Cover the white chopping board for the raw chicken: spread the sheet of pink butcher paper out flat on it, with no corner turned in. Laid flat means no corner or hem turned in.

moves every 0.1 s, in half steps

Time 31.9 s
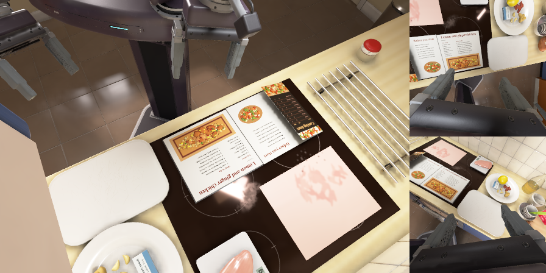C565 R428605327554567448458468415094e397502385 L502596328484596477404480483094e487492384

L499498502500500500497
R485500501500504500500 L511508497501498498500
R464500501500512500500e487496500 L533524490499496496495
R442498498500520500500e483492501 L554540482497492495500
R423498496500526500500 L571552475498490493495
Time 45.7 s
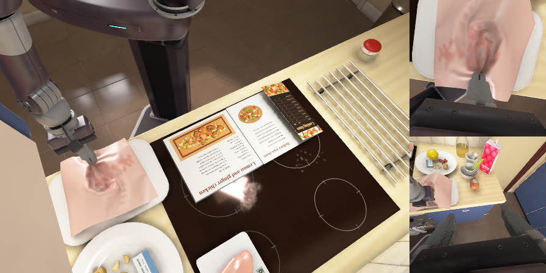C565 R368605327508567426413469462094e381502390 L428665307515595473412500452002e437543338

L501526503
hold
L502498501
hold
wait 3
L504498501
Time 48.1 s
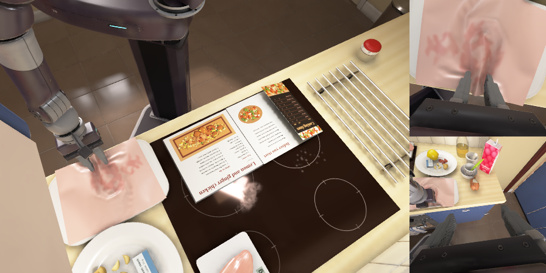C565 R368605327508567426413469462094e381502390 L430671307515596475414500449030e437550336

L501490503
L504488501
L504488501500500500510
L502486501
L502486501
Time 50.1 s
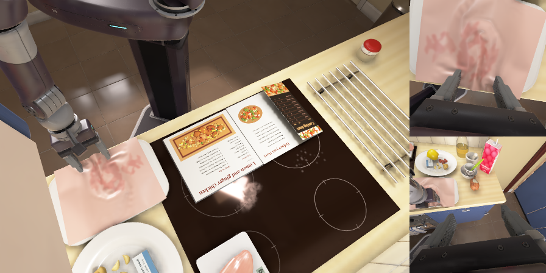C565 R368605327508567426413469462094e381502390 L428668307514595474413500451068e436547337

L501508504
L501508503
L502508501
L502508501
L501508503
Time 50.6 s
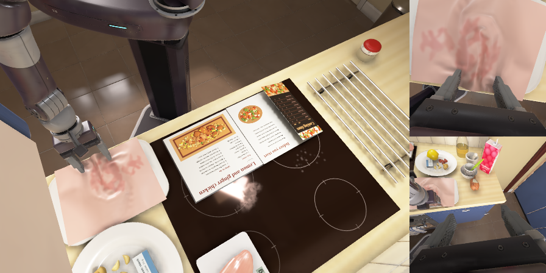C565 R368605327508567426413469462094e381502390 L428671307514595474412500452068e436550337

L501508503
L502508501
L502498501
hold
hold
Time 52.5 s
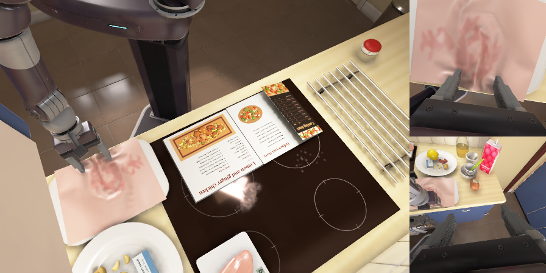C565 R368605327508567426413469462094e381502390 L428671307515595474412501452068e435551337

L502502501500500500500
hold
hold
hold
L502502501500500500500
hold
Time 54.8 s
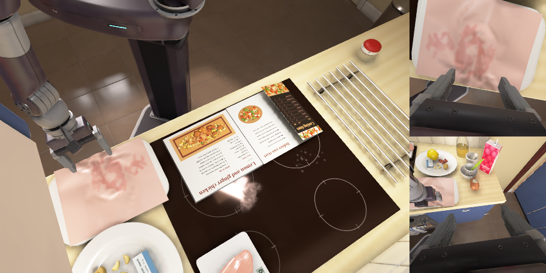C565 R368605327508567426413469462094e381502390 L428664307516595475413502451091e436544337

L502498501
hold
L502494501
L503474503
L506448506
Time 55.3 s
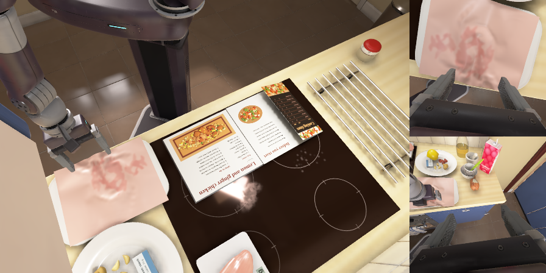C565 R368605327508567426413469462094e381502390 L428660307516595475413502450091e436542338

L517426520
L529414533
L535414541
L537422541500500500503
L533438536
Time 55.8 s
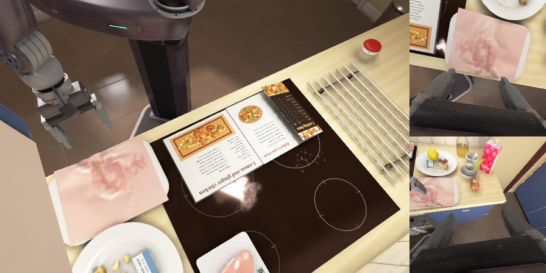C565 R368605327508567426413469462094e381502390 L435638316515595474413500451094e445521347

L525458527
L514478515
hold
L502498501
hold
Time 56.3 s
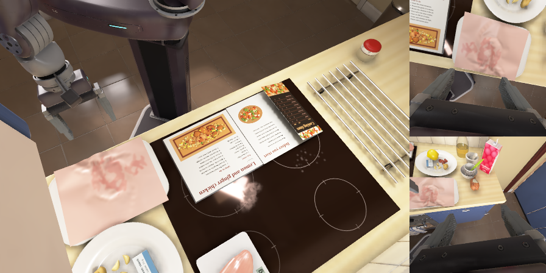C565 R368605327508567426413469462094e381502390 L438634318516595475413501451094e449515350

hold
hold
hold
hold
hold
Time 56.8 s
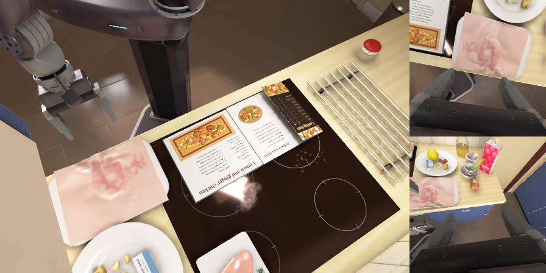C565 R368605327508567426413469462094e381502390 L438634319516595475413501451094e449515350

hold
hold
hold
hold
hold
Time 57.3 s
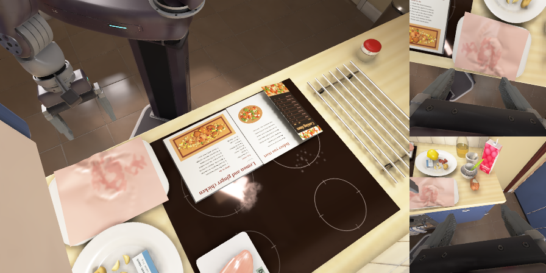C565 R368605327508567426413469462094e381502390 L438634318516595475413502451094e449515350

done
